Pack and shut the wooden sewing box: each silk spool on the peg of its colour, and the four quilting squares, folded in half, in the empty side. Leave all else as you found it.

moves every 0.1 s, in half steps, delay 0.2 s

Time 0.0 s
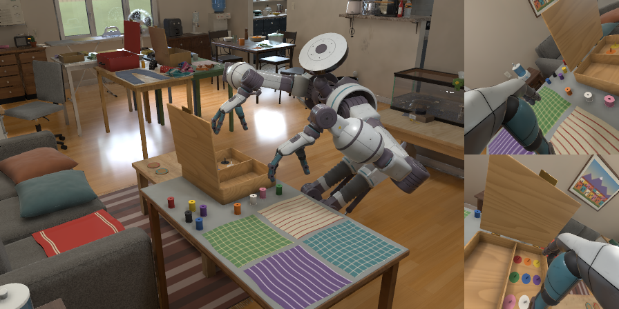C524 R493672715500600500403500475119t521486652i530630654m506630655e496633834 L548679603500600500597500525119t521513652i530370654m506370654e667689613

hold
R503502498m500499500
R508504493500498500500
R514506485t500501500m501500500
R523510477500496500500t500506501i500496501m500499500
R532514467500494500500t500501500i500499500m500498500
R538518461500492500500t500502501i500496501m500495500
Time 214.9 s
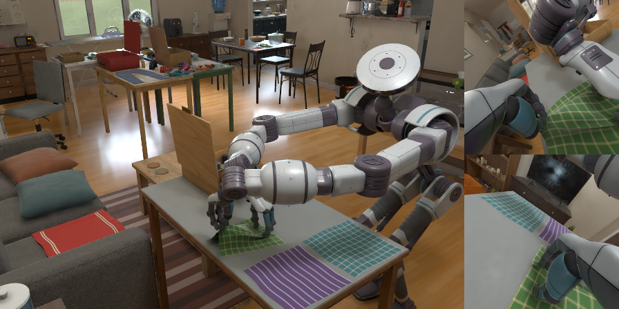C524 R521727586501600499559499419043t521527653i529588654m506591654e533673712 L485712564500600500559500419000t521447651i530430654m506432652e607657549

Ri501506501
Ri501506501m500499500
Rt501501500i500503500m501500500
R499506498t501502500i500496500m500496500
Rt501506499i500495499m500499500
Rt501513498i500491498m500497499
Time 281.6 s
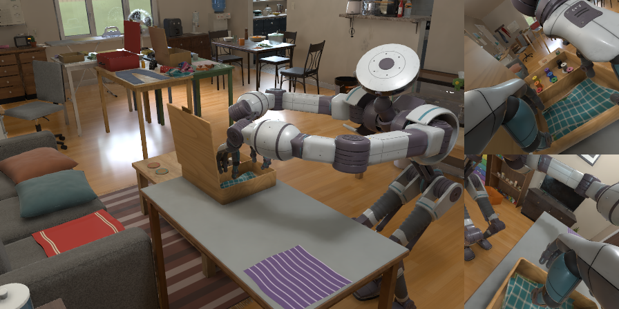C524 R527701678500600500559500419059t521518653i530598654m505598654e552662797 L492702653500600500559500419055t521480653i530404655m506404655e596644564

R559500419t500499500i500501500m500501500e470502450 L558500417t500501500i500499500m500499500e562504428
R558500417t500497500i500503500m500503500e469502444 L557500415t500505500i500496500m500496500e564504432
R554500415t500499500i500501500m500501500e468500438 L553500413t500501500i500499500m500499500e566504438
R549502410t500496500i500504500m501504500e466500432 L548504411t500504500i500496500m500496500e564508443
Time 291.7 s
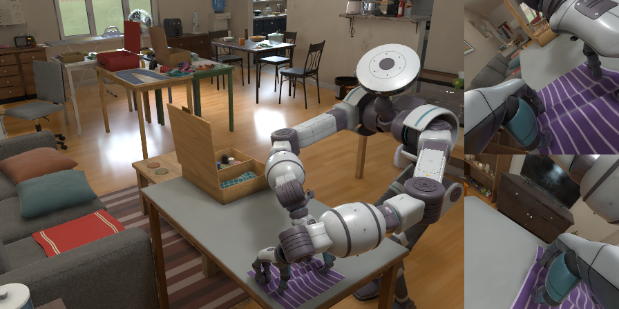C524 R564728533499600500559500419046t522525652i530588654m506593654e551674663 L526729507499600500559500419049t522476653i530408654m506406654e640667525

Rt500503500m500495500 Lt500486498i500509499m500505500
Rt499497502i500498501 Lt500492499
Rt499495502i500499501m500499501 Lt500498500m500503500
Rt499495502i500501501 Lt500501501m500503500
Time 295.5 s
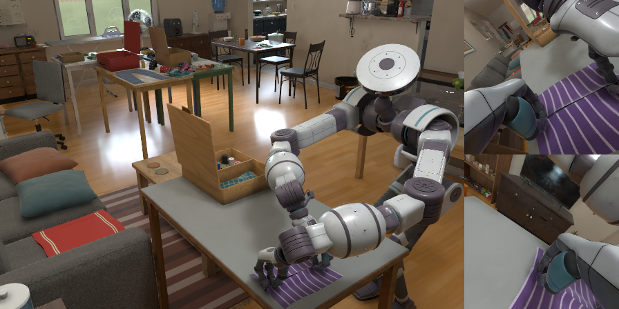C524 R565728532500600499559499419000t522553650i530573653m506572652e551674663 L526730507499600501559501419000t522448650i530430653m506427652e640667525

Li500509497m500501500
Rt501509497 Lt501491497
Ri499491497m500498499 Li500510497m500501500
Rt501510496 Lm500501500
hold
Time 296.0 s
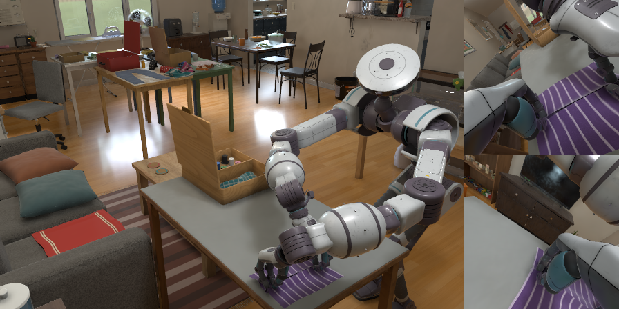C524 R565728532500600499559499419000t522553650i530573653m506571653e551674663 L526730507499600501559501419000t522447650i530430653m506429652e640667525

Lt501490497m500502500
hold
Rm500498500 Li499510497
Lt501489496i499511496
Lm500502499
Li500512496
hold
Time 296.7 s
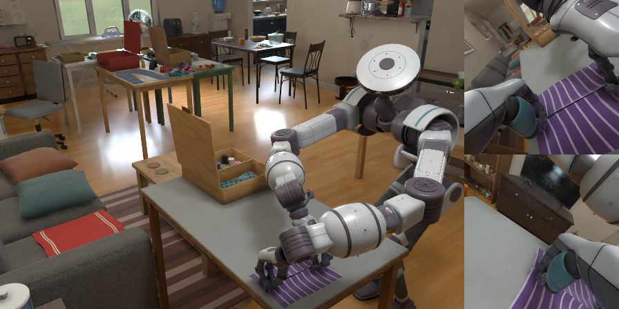C524 R565728532500600499559499419000t522553650i529573653m506570653e551674663 L526730507499600501559501419000t522447651i529430654m506431652e640667525

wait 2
R499502498 L499504498
R499500498e499492498 L499500498
R499498498e499490498 L500498500e499490498
R500494500 L502494499
R500490500 L502490499
R500486500 L500486500
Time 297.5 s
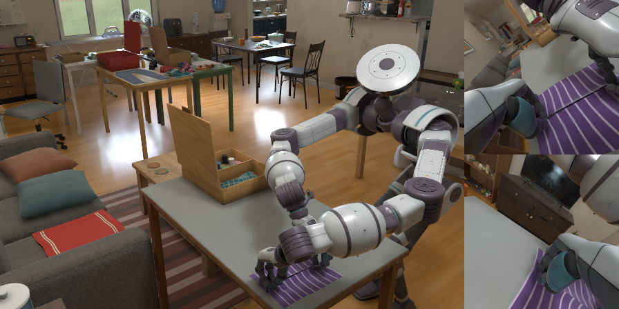C524 R565728532500600499559500419000t522554650i529573653m506570653e551673663 L526729507499600501559501419000t522447651i530431654m506432652e640666525

R500482500 L498480501t502488496
R500476500 L498476501
R500474500t502509497 L500474500
R500476500 L500476500
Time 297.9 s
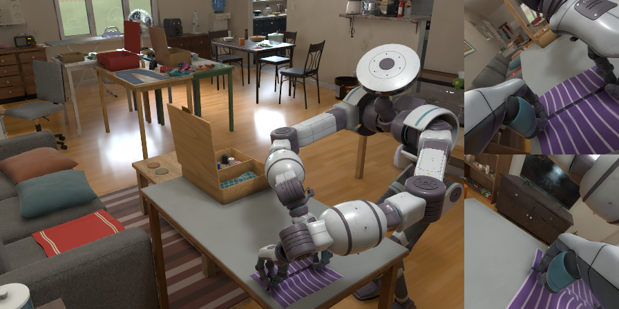C524 R565725532500600499559500419000t522554650i529572653m506569653e551671663 L526726507499600500559501419000t522447651i530431654m506432652e640664525

R500480500m500499499 L500480500m500501500
R500486500i500491497m500498499 L500488500
R500490500 L500492500i499512496
Rt502509497 L500496500
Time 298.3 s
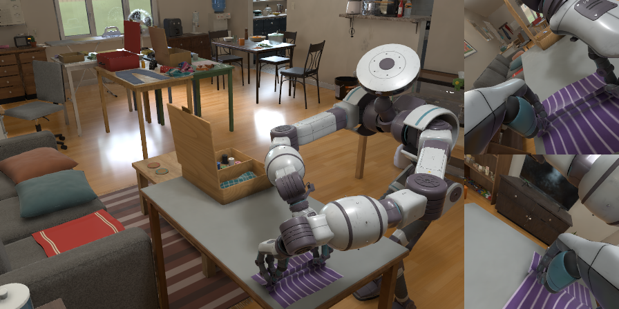C524 R565720532500600499559500419000t522554650i529572653m506569652e551669663 L526722507499600500559501419000t522447651i530431654m506432652e641663525

hold
Lt502487495m500501500
Rt501510496
hold
Li500512495
R500498500 L498498501
R501494502 L498494501
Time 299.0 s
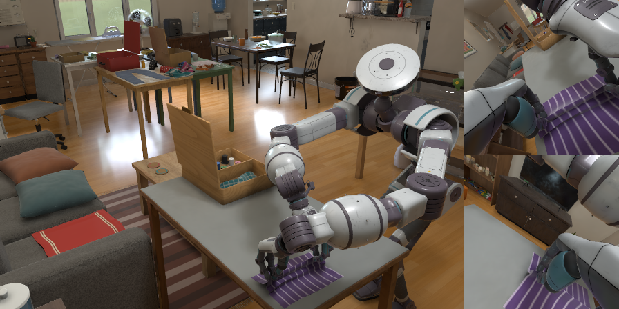C524 R564719532500600499559500419000t522555650i529572653m506569652e551669663 L526721507499600500559501419000t521447651i529431654m506433652e641663524

R499490503 L499490503i499512496
R498486504 L498486504
R496482505e496484505 L496482505
R496480505 L496480505
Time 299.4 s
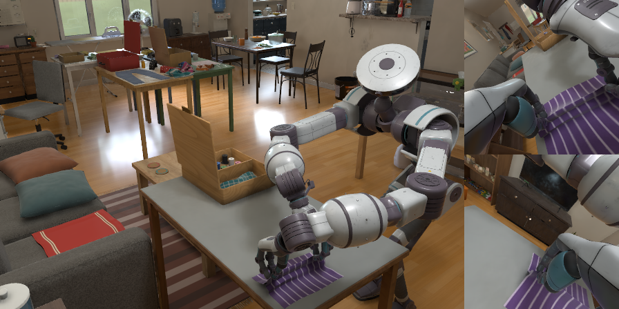C524 R564718533500600499559500419000t522555650i529572653m506569652e550668663 L526719508499600500559501419000t521447651i530431654m506433652e641662524

R496482505 L496482505i500512495
R499486503 L498486504
R499490503 L497492502
R499494503 L498494501
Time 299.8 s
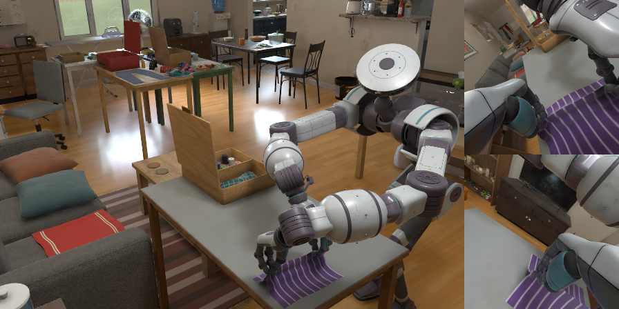C524 R563714534500600499559500419000t522555650i529572653m506569652e549665664 L525715509499600500559501419000t521447651i530431654m506433652e640660525

hold
hold
hold
R500502500 L500504500
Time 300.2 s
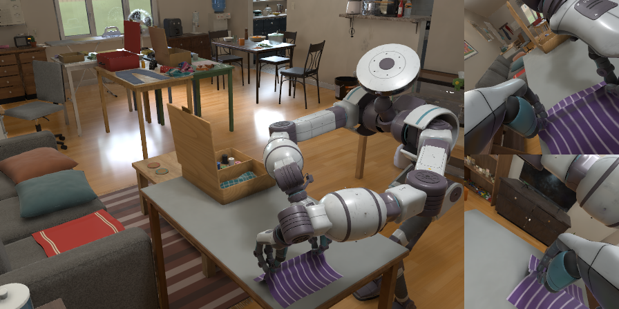C524 R563713534500600499559500419000t522555650i529572653m506569652e549665665 L525714509499600500559501419000t522447651i530431654m506433652e640660525

R500504500 L500506500
R500508500 L498508501
R498512501 L498510501
R499516503 L499516503e497500499
R498518504 L499518503
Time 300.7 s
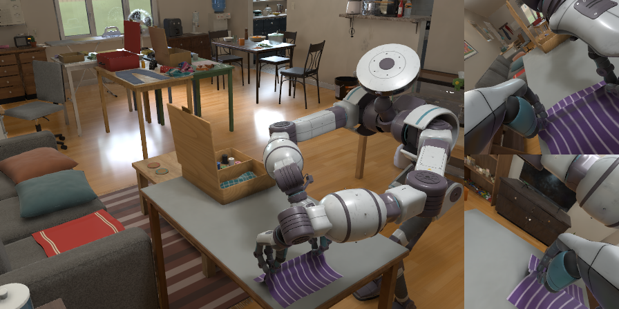C524 R563714534500600499559500419000t522555650i529572653m506569652e549666665 L525716509499600500559501419000t522447651i530431654m506433652e640661525

R499520503 L497518502
R497520502 L498520501
R498520501 L498520501
R498520504 L498520501
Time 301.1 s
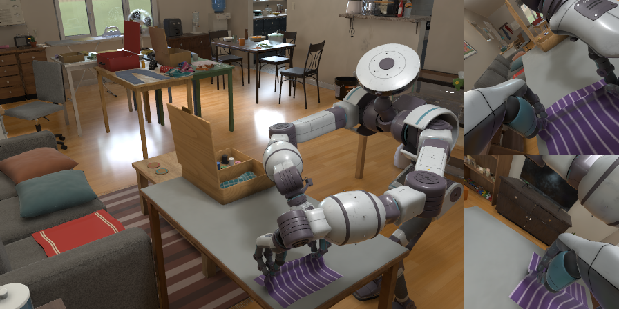C524 R563717535500600499559500419000t522555650i529572653m506569652e549668665 L525719510499600500559501419000t522447651i530431654m506433652e640661525

R499516503 L498518504
R499514503 L499514503
R500508500 L498510501
R500506500
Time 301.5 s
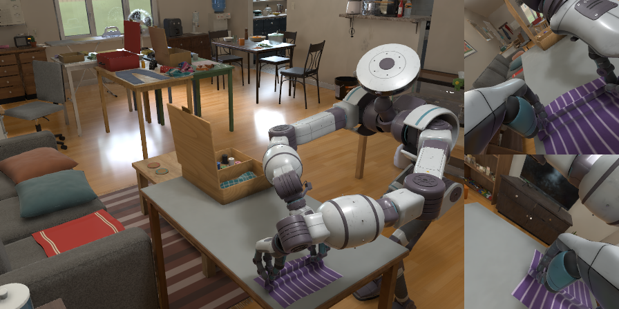C524 R563721535500600499559500419000t522555650i529572653m506569652e549670666 L524723510499600501559501419000t522447651i530431654m506433652e639663525

R498502501
L500500500
hold
hold
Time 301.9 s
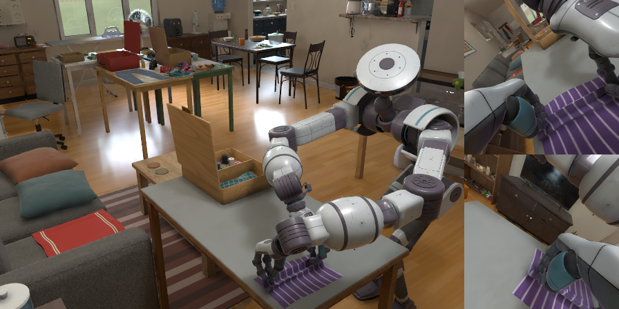C524 R563722535500600499559500419000t522555650i529572653m506569652e549671666 L524724510499600501559501419000t522447651i530431654m506433652e639664525

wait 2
R502500499t501508497
R502498499t501506498i500493498m500499500e499492498 Lt501492497i499509497m500500501
Rt501505498m501500500 L500498500t500501500i499502499m500497502
Rt501501500i500495499m500501501 L502498499t500509502i500496500m500494502
R502500499t500494501i500499500m500503501 L502496499t500508502i500498500m500496501
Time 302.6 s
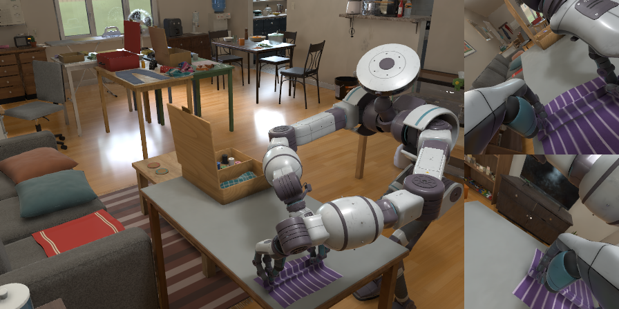C524 R563722535500600499559500419000t522555650i529572653m506569652e549671666 L524724510499600500559501419000t522447651i530431654m506433652e639664525

R501498497t500486503i500504501m500507502 Lt500511502i500494501m500495501
Rt500489502i500502501m500504501 L499498498t500504500i500498500m500499500
R502498499t500490502i500505501m500505501 L501498497t500505500i500495500m500496500
R502498499t500497500i500501500m500501500 Lt501500500i500499500m500499500
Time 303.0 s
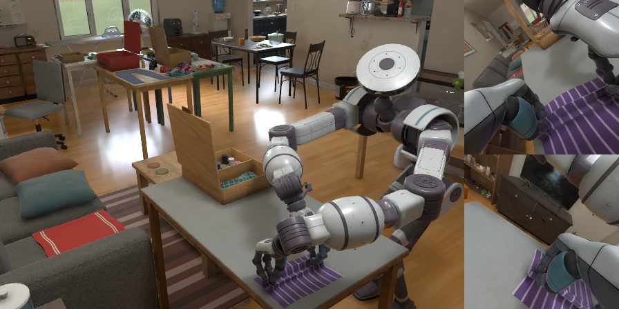C524 R563722535500600499559500419003t522549652i530572654m506572654e549670666 L524723510499600500559501419008t521456653i530428654m506428654e640664525

Rt500495500i500504500m500504500 L502498499t500503500i500496500m500496500
R501498497t500499500i500501500m500501500 Lt500501500i500499500m500498500
R502498496t500496500i500504500m500504500 L502498499t500505500i500495500m500495500
R504498495t500499500i500502500m500501500 L501500497t500501500i500499500m500499500
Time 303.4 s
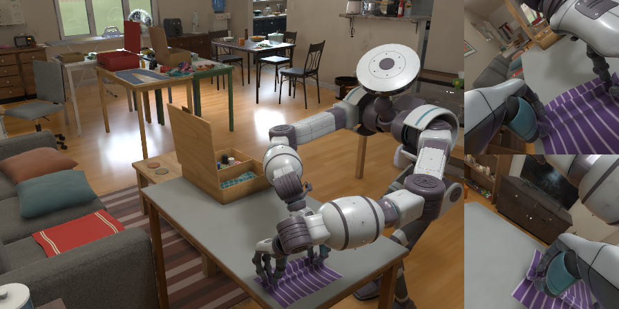C524 R563721534500600499559500419018t521539653i530577655m506577654e549670665 L525723510499600500559501419016t521460653i530424654m506424654e640664525

R504500495t500495500i500505500m500505500 L502500496t500504500i500496500m500496500
R504502495t500499500i500501500m500501500 L502500496t500501500i500499500m500499500
R504502495t500496500i500504500m500504500 L502500496t500505500i500496500m500495500
R504502495t500499500i500501500m500501500 L502502496t500501500i500499500m500499500
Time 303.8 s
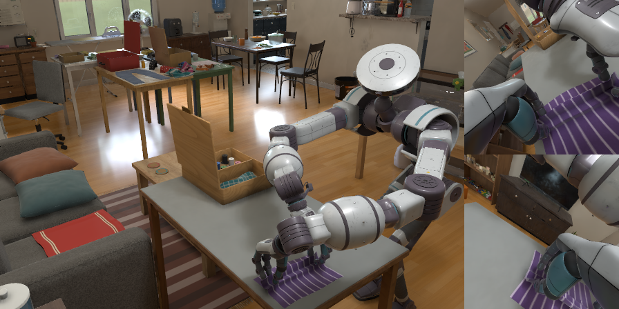C524 R564721534500600499559500419024t521536653i530580655m506581654e550670664 L525723509499600500559501419022t521463653i530421654m506420654e640664525

R504500495t500495500i500505500m500505500 L502502496t500504500i500496500m500496500
R504502495t500498500i500501500m500501500 L504502495t500501500i500499500m500499500
R502500496t500495500i500504500m500504500 Lt500505500i500496500m500496500
R502502496t500499500i500501500m500501500 L503502498t500502500i500499500m500499500
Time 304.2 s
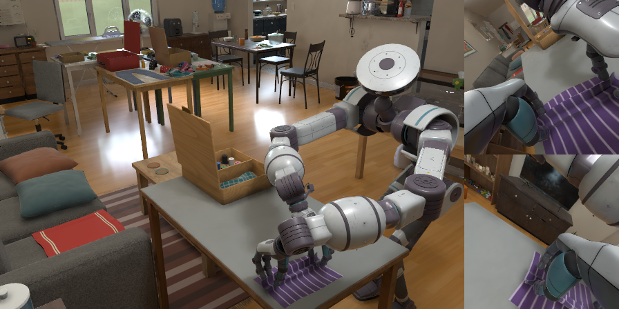C524 R565722533500600499559500419031t521533653i530584655m506584654e551670663 L525723508499600500559501419029t521466653i530417655m506417654e640664525

R501502495t500496500i500504500m500504500 L502500496t500505500i500496500m500496500
R502504496t500499500i500501500m500501500 L502502496t500501500i500499500m500499500
R502506496t500496500i500504500m500504500 L502506496t501504500i500496500m500496500
R502510496t500493500i500507500m500507500 L502512499t501506500i500493500m500494500
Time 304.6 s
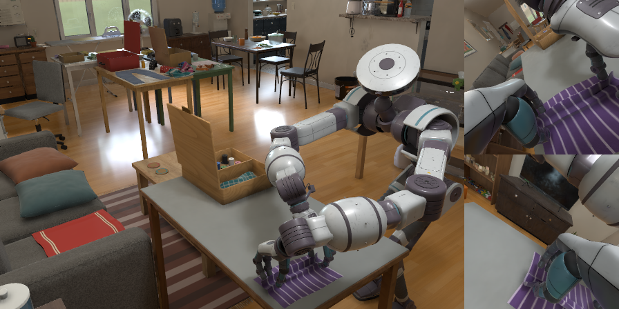C524 R565722532500600499559500419037t521529653i530587655m506587654e551670663 L526723507499600500559501419036t521470653i530414655m506414654e640664525

R502518496t500490500i500510500m500510500 L501518497t500510500i500490500m500490500
R502522499t501490500i500509500m500509500 L500522500t500511500i500490500m500490500e496502500
R500520500 L500520500
R500514500 L500514500t500504500
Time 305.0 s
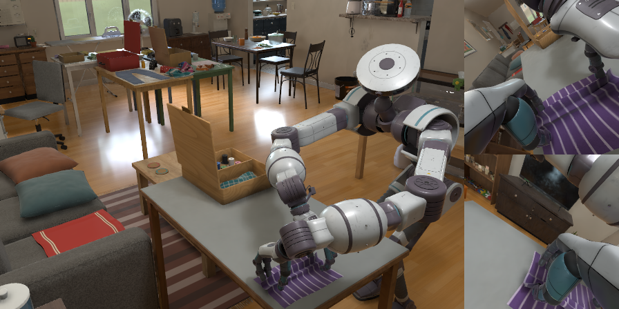C524 R565724531500600499559500419050t521523653i530593655m506594655e552671662 L526725507499600500559501419048t521476653i530408655m505408654e640665525

R500512500t500499500 L500512500
R502510499 L500510500
R500508500
Ri500501500 L500504500
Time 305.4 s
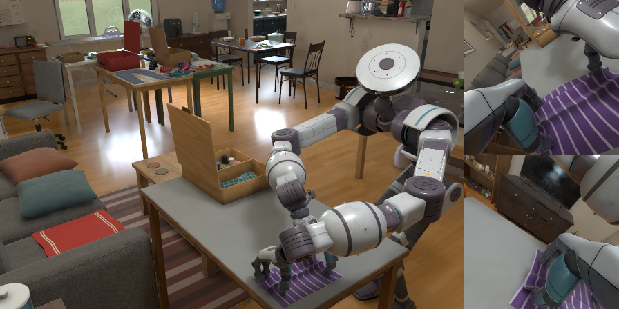C524 R565727531500600499559500419062t522517653i530599655m506599655e552673662 L526729507499600500559501419062t521483653i530401655m505401654e640666525

Rm500501500 Li500499500
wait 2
R500506500t500497500i500504500m500504500 Lt500503500i500496500m500497500
Rt500496500i500505500m500505500 L499506498i500495500
Ri500506500 Lt501504500i500495500
Rt500495500m500503500
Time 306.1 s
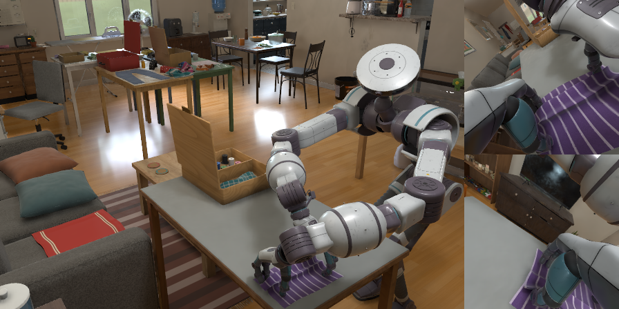C524 R565728531500600499559500419062t521517653i530599655m506600654e552674662 L526729507499600500559501419063t521484653i530401654m505401654e640666525

Rt500494500i500506500m500503500 Lt500506500i500495500m500497500
Rt500492500i500507500m500505500 Lt500507500i500494500m500495500
Lt500508500i500494500
Rt501495501i500506500 Li500495500
